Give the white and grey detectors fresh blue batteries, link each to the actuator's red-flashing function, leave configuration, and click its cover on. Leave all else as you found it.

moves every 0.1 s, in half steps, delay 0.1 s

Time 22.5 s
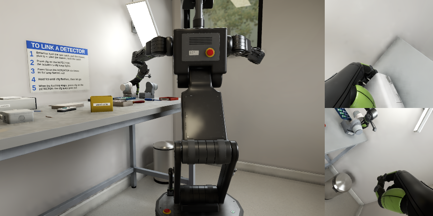C507 R607475727489595528409479536000t533578595i528606624m506540564r490537559l478538555e655459640 L434523733488597481584500446075t515497624i521408625m504407625r488407621l473407607e455459652

R503492483480504519500e500496500
R503492486484502515500 Lt504454491r501508501l494496499
R500494489488502511500
R499494493494502506500
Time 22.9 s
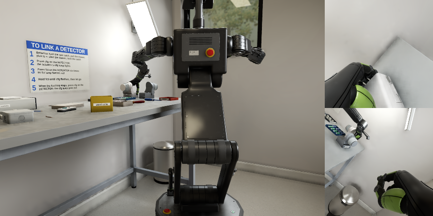C507 R608474724476596516413472541000t533578595i528606624m506540564r490537559l478538555e655459640 L434523733488597481584500446075t515497624i521408625m504407625r488407622l473407607e455459652

R499496496 Lr501507500l496500500
R500498497499500501500
hold
hold
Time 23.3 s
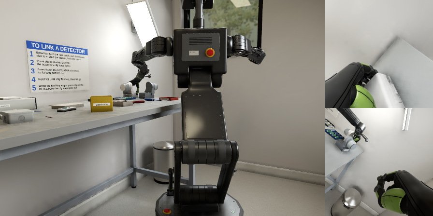C507 R607473723473596513415470543000t533578595i528606624m506540564r490537559l478538555e655459640 L434523733488597481584500446075t516497625i522408625m504407625r488407622l472404606e455459652

hold
hold
hold
R499496496
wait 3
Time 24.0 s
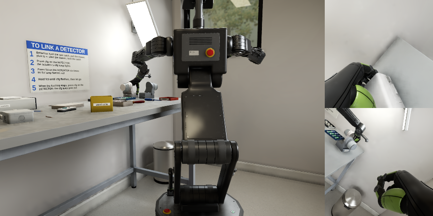C507 R607473723473596513415470543000t533578595i528606624m506540564r490537559l478538555e655459640 L434523733488597481584500446075t516497625i522408625m504407625r488407622l472404606e455459652

L500478497i499527498m500514499l498500500
L500450497
L499420496t501454492i499526499r500506500l501508503
R500496494 L500400494
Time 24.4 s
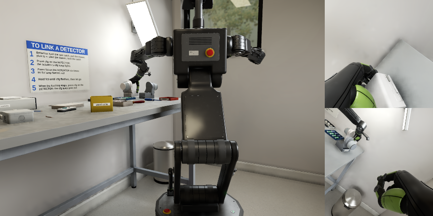C507 R607473723474596513415471543000t533578595i528606624m506540564r490537559l478538555e656459640 L434514733488597481584500446075t518497625i521408625m504407626r488408622l471405607e452454651

Re496500504 L504384496e496444498
L513378496501502499500t499454492i500527499r501507500l499501500e499440496
L544394494503512497500e493450493
L577418493503522494500e490464487
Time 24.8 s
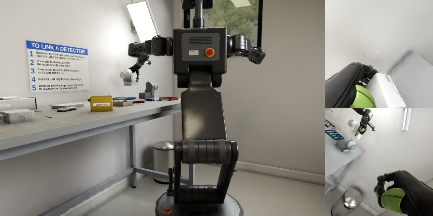C507 R607473723473596513415470543000t533578595i528606624m506540564r490537559l478538555e656459640 L436493732488598483583500445075t517497625i521408625m504408626r488408622l472409608e450445650

L601450492506530492500e489478488
L616478491507536490500t499454491l499500500e493492496
L622494491506538492500
L623496493504538490500
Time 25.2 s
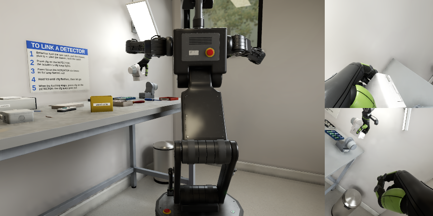C507 R607473723473596513415471543000t533578595i528606624m506540564r490537559l478538555e655459640 L462484731491599491565499424075t517497625i521408625m504408626r488408622l472409608e446440647

L623496493506538489500e514502512
L622494491507538490500e515496510
L620494490506536492500
L622494491506536494500
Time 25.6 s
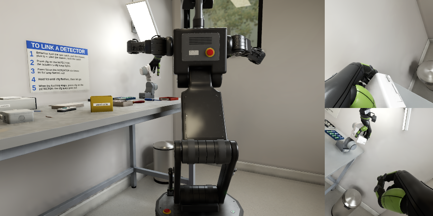C507 R607473723473596513415471543000t533578595i528606624m506540564r490537559l478538555e655459640 L486484730496600497543499410075t517497625i521408625m504408626r488408622l472409608e448440648

L623494493506538497500
L622494494504538502500e549496528
L620494493501538507500e566488534
R500502497 L620494493501538510500e574490534
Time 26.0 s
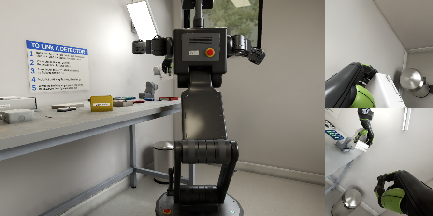C507 R607473723473596513415471543000t533578595i528606624m506540564r490537559l478538555e655459640 L513483728496600502516502401075t516497625i521408625m504408626r488408622l472409608e456440653

R500526497 L623494493501538510500
R499556496 L620492493501536513500t499454492m501514499l498500500
R499586496501500499500 L623492493501536513500
R499610496e499546487 L620494493503538511500e594496518
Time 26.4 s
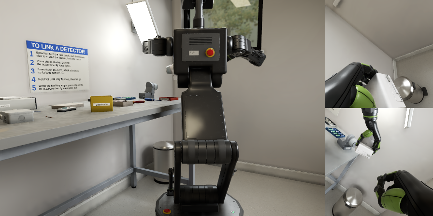C507 R607482723474596513415471543000t533578595i528606624m506540564r490537559l478538555e656463639 L541483727488599504487502401075t516497625i521408625m505408626r488408622l471408608e473438659

R499620496e495548489 L616494494503536511500e595494509
R497614497e489546491 L608494494503534511500e593498502
R497588497 L582496493503526509500
R496558496 L552494494501518504500
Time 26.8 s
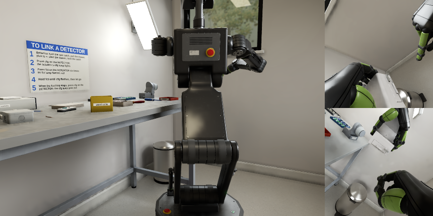C507 R608510722474596513415471543000t533578595i528606624m506540564r490537559l478538555e655475635 L568483725481598510459501409075t516497625i522408625m505407626r488408622l471408608e497438662

R496528496 L523494495501508501500
hold
hold
hold
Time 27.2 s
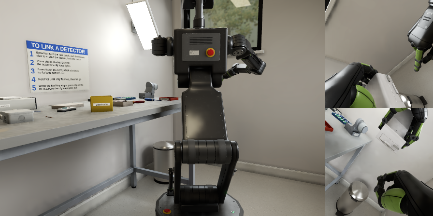C507 R607514722474596513415471543000t533578595i528606624m506540564r490537559l478538555e655477635 L571482725480597511456501410075t516497625i522408625m505407626r488408622l471408608e500438662

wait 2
R499494499 L497494497
hold
Lt500454491l498499500
L497496497
